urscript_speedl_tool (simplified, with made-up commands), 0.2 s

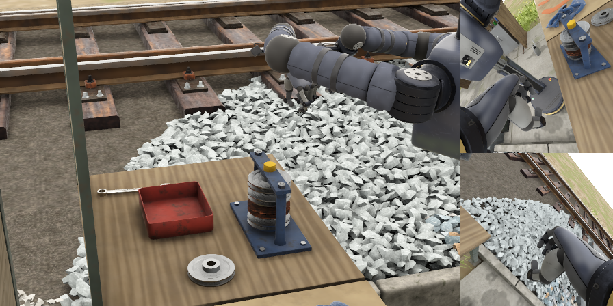R 284 718 1986, 0 100 0, -49 0 87, 18, tips 17 24 106, 17 70 108, 6 44 74, -10 40 66, -21 39 60. L 186 718 1821, 0 100 0, -49 0 87, 18, tips 17 -24 106, 17 -71 107, 6 -43 74, -10 -40 66, -22 -40 60. Base. Camera 929, 0 42 91, 100 1 0

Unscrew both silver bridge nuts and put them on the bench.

right: speedl(in_tool([0.004, -0.001, 0.003, 0.00, 0.00, 0.00]), a=5)
right: rq_move(206)
right: set_thumb([0.000, 0.000, 0.000])
right: set_index([0.000, 0.000, 0.000])
right: set_middle([0.000, 0.000, 0.000])
right: set_ring([0.000, 0.000, 0.000])
right: set_little([0.000, 0.000, 0.000])
left: speedl(in_tool([0.002, -0.003, 0.003, 0.00, 0.00, 0.00]), a=5)
left: rq_move(206)
left: set_thumb([0.000, 0.000, 0.000])
left: set_index([0.000, 0.000, 0.000])
left: set_middle([0.000, 0.000, 0.000])
left: set_ring([0.000, 0.000, 0.000])
left: set_little([0.000, 0.000, 0.000])
set_base([0.000, 0.000, 0.40])
